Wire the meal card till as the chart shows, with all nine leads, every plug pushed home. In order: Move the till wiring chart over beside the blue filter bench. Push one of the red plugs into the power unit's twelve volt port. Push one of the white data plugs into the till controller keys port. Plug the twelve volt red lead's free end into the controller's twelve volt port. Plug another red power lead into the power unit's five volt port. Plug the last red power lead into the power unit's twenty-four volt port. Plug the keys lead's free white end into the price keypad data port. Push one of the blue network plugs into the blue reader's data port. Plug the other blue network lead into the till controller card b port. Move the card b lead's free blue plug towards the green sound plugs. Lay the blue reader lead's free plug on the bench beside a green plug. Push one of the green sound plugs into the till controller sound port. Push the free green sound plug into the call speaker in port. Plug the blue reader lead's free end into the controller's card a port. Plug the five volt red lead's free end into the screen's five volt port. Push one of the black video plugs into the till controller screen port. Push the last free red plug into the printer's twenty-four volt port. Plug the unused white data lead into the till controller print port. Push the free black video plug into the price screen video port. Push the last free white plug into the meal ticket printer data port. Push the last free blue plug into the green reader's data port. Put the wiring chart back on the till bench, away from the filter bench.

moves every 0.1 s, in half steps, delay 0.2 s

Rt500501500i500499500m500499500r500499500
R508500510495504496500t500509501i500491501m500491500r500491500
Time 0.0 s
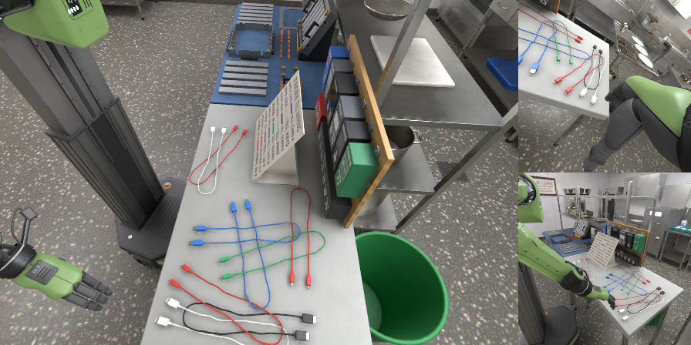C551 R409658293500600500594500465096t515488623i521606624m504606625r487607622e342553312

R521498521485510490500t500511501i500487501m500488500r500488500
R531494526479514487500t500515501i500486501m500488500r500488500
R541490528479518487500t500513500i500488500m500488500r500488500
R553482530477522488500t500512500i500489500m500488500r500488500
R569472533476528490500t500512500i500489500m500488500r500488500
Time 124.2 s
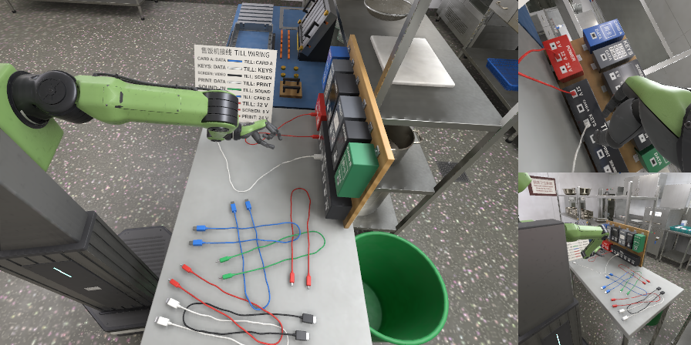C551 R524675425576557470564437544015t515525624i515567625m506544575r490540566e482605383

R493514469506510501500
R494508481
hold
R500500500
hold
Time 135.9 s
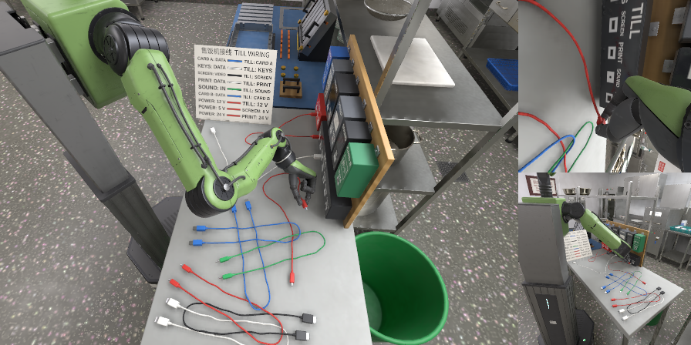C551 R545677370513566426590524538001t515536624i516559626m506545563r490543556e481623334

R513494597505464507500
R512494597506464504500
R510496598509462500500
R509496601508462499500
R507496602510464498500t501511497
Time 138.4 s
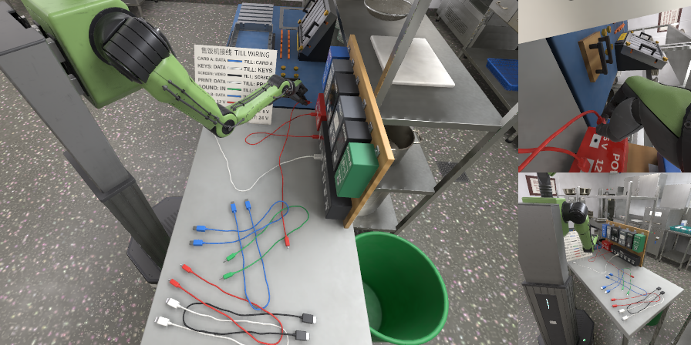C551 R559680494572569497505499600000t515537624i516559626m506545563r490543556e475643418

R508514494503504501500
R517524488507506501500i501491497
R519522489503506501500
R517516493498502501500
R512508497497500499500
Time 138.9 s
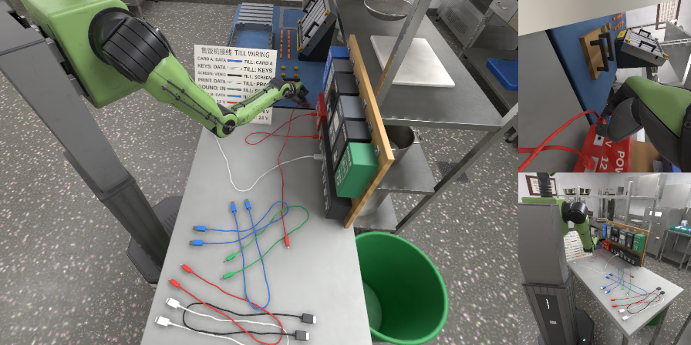C551 R561683492572569497508496600001t516536624i516559626m506545563r490543556e477643418

R508504499497500499500
R508500499497500499500
R508500499
R509500500498500501500
R507498501498500501500
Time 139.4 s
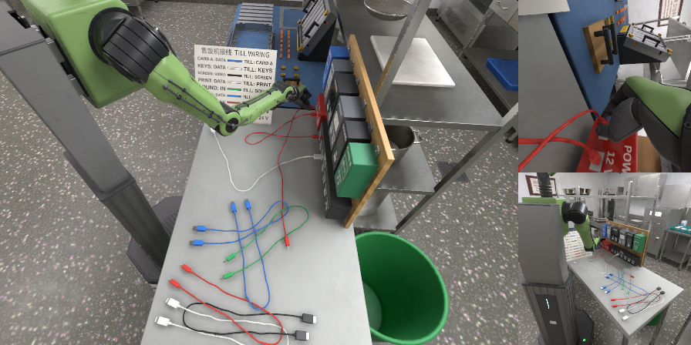C551 R564685491572569495508499600001t516536624i516559626m506545563r490543556e479641418

hold
R502500499t501511496i502490497
Rt501513495i502488496
Rt500511497i501490497
Rt501514495i502486495
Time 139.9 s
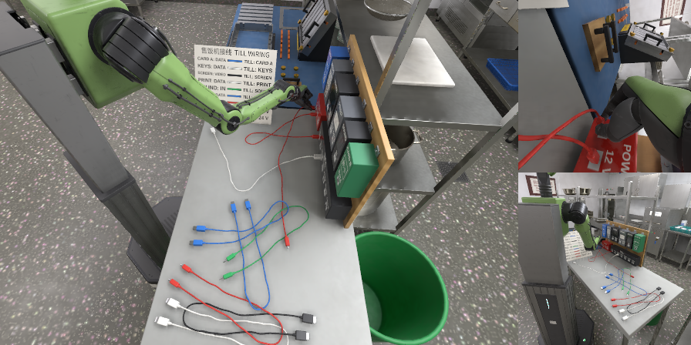C551 R565685492572569494508500600001t516536624i516559626m506545563r490543556e480641419

R504500498t502518493i503482493
R507500497t502521492i504479492
R509500496500500500500t502518493i503482493
R509500496t502520492i503479492
R508500499500500500500t502523490i502477490
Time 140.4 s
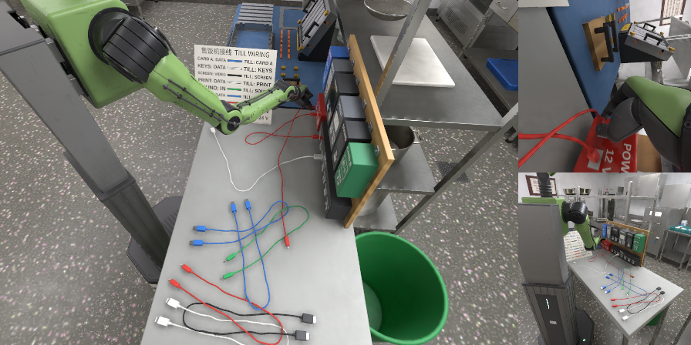C551 R566685491572569494508500600000t516537624i518559626m506545563r490543556e480641419

Rt502524490i502476490
R506500499500500500500t503523490i501476489
hold
hold
R510500498t504527488i505473488
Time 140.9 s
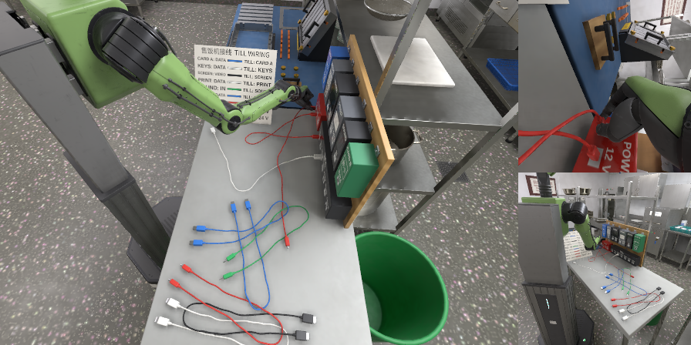C551 R566685491572569494509500600000t515537624i516559626m506545563r490543556e480640419

R512500497t505529486i506471486
R515498495499502498500
R517500493t504530486i505470486
R518500492t504529486
R518500490i506470485
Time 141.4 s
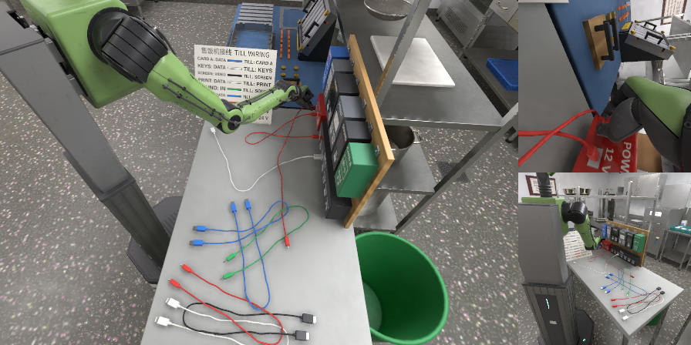C551 R567685491572569493509500600000t516538624i516559626m506545563r490543556e481640419

hold
hold
R514498492
hold
hold
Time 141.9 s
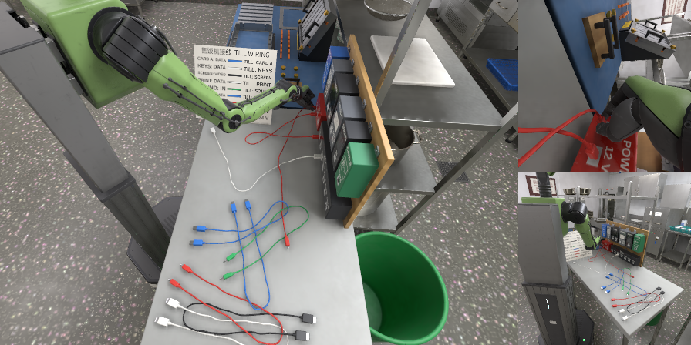C551 R567685491572569493509501600000t516539623i516560626m506545563r490543556e481640419

R517498493
R518500492
R521500493
hold
R520500491
R518500492t501521491i504475490
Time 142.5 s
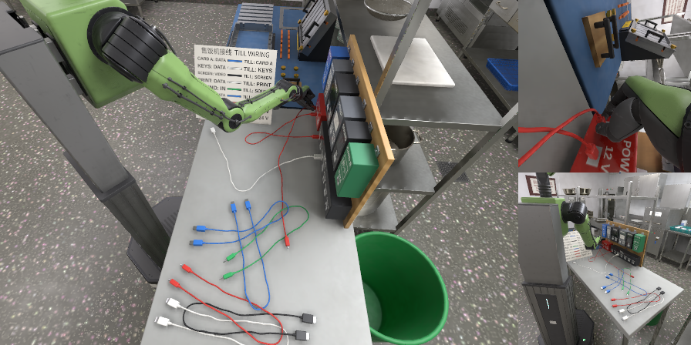C551 R568685491572569493509501600000t517538624i516560626m506545563r490543556e482639420

R506500498t500507498i501491498
R492502501501498502500t500499500i499501500
R491504504t499498500i498501499
R494502502t500497500i499502499
R494500502t500496500i499503500
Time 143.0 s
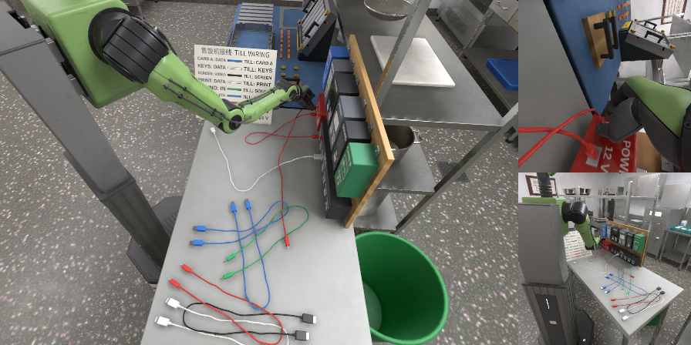C551 R567685491572569493509500600002t517537624i516562626m506545563r490543556e481640419

Rt500493500i499505500m500498503r500498504
Rt499494500i500503499m500499504r500497506
Ri500501499m500500506r500498507
R500496500m500500504r500499506
R496490500m500498505
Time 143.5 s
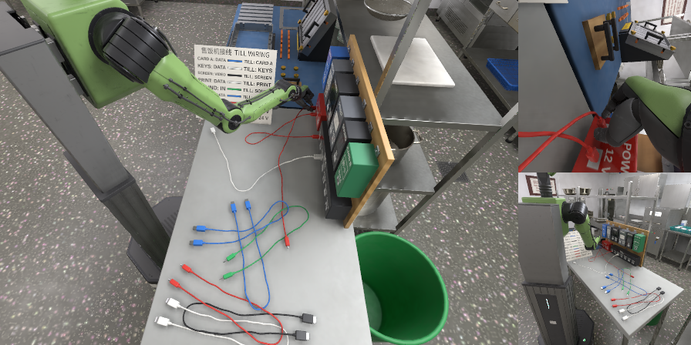C551 R566685491572569494509500600011t516529624i515566625m506544567r490541561e481640420

R490482498m500498504r500500503
R480476500500498500500m500500505
R472470490504502505500t499497500i500502500m500500502
R467466473507510512500m500501501
R467468449510520522500m500501501
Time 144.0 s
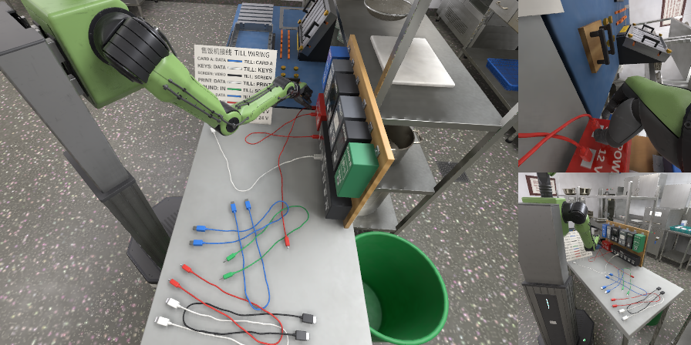C551 R562680491571571494509499600012t516528624i515567625m507543573r490540566e477643417

R468480427510530528500
R468492411510536528500
R468496405509536526500
R466498406507538525500
R466498406506538524500
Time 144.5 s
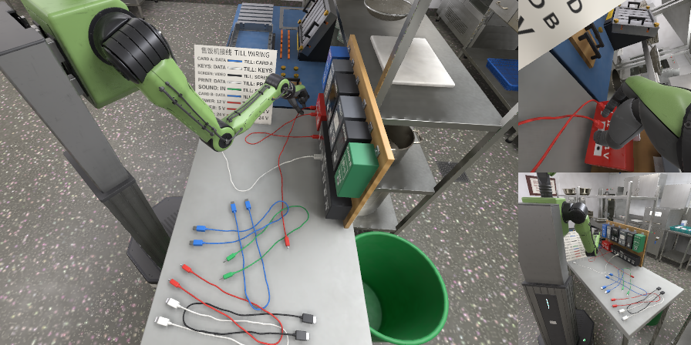C551 R552675471550586486536495593015t515525624i515568625m507544574r490541566e473649402

R464498407505540522500
R463496405504542520500
R461496406502542519500
R460500408499542518500
R461502410498542516500
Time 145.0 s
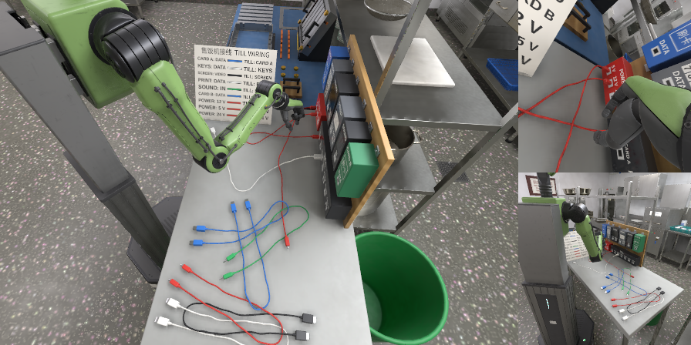C551 R540675445524594477568501573016t515525624i515568625m507544574r490541566e471651382

R460504413496540515500
R462506423495536513500
R467508438496532511500
R477506458497522508500
R489502481497510503500
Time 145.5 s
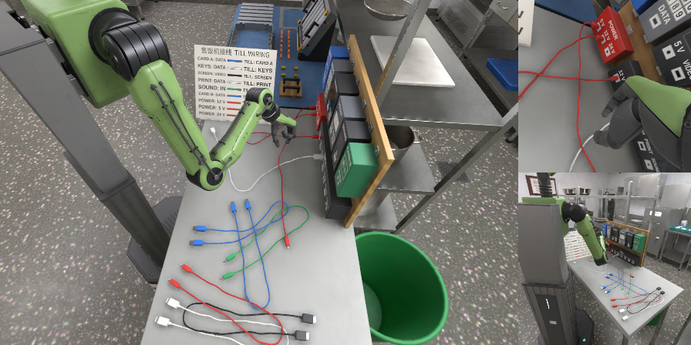C551 R530676425504595470587511548016t515525624i515568625m507544574r490541566e470649368

hold
hold
hold
hold
R501500502
hold
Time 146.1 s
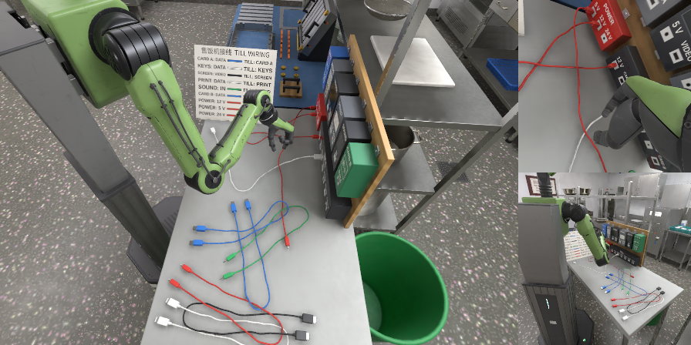C551 R527677421499595469590514541016t515525624i515568625m507544574r490541566e469648365

hold
hold
R500496500
R500488500e500486500
R500474500e500472500
R498460501e500462500
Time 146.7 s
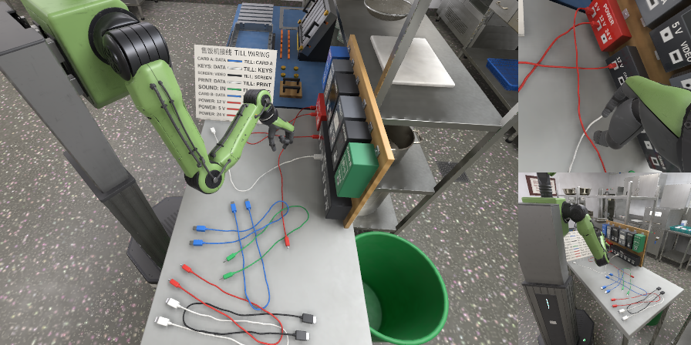C551 R528675421499595469590514541016t515525624i515568625m507544574r490541566e470647365

R498450501e503458501
R500450500e503456501
R502454499e502456499
R502454499e502456499
R499458498e500456500
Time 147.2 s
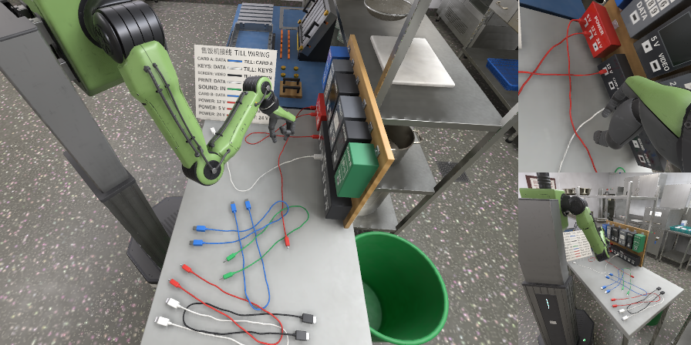C551 R528663421500595469590514541016t515525624i515568625m507544574r490541566e470635365

R499458498e499458498
R500458500e500458500
R500456500e500458500
R500456500e500458500
R500460500e499458498
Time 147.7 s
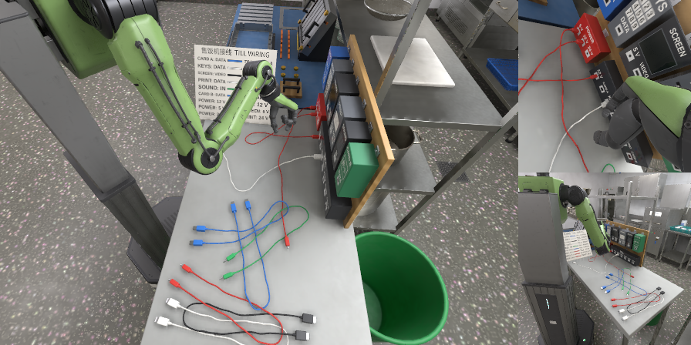C551 R528651421500595469590514541016t515525624i515568625m507544574r490541566e470623365

R500470500e495460498
R500484500e495474498
hold
hold
hold
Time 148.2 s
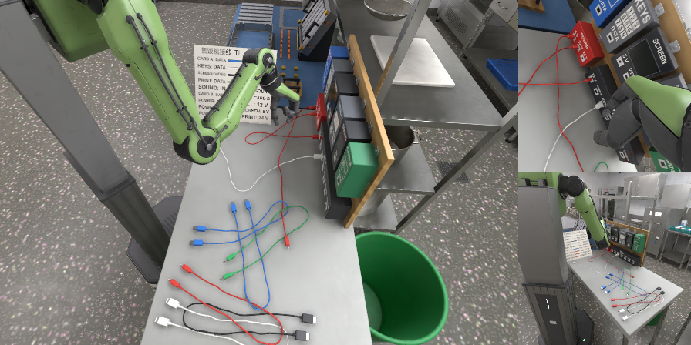C551 R528644421499595469590514541016t515525624i515568625m507544574r490541566e469615365

hold
R498498501
B500500494
B500500483
B500500470
B500500458
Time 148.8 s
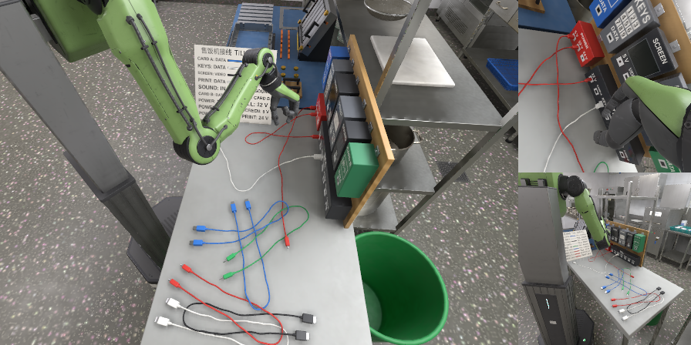C551 R528644419499595469590514540016t515525624i515568625m507544574r490541566e468615363

R498500496 B500500448
B500500439
B500500433
R500498500500502500500 B500500428
B500500425
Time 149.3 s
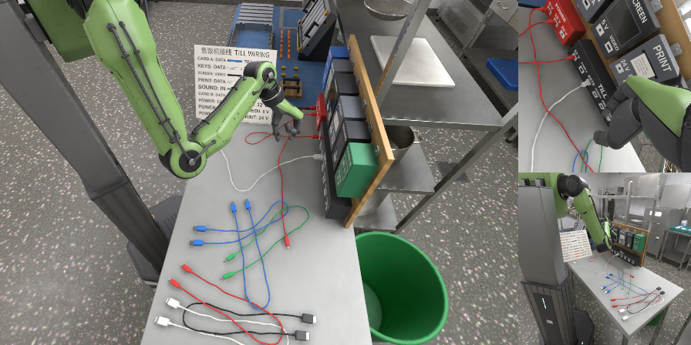C551 R528644395493595470596514523016t515525624i515568625m507544574r490541566e458615350

B500500423
B500500424
B500500427
B500500432
B501500439
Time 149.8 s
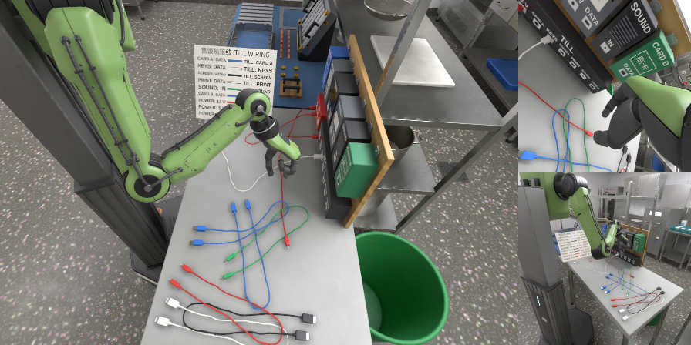C551 R521644362485595473599514497016t515525624i515568625m507544574r490541566e444615338

B501500448
B500500457
R502500501 B500500468
B500500480
B501500492
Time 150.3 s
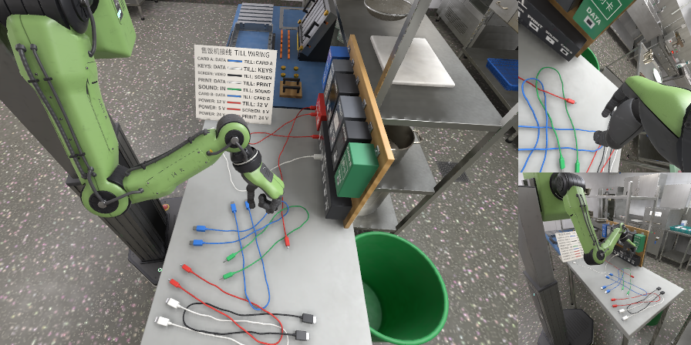C551 R508644335479595477595514474016t515525624i515568625m507544574r490541566e427615329

R503500504500498500500 B510500495
B524500489
R506502501 B537499480
B542499477
B536499482
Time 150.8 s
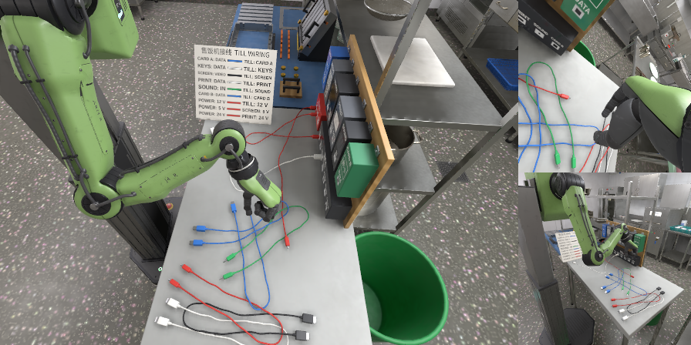C551 R510644331479595477595514471016t515525624i515568625m507544574r490541566e432615329

B521500489
hold
hold
hold
hold
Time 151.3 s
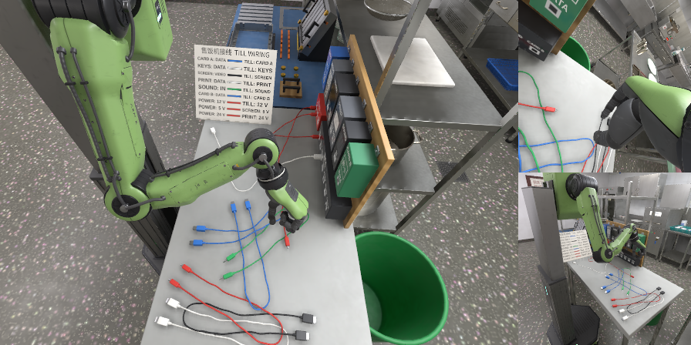C551 R521644327477595479593514466016t515525624i515568625m507544574r490541566e440615328

hold
hold
hold
hold
hold
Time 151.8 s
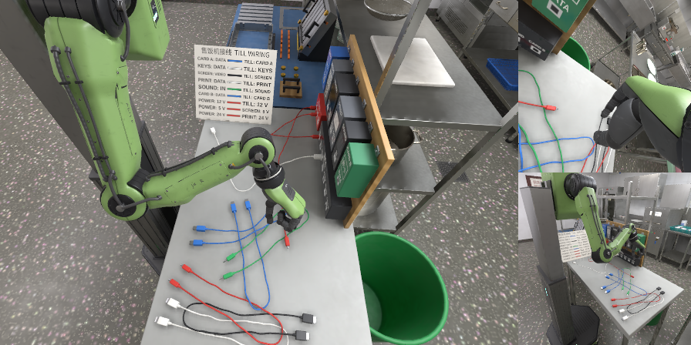C551 R521644327478595478593514466016t515525624i515568625m507544574r490541566e440615328

hold
R477518487501514507500
R449536471501528513500
R429546463500540515500
R419548459498548514500
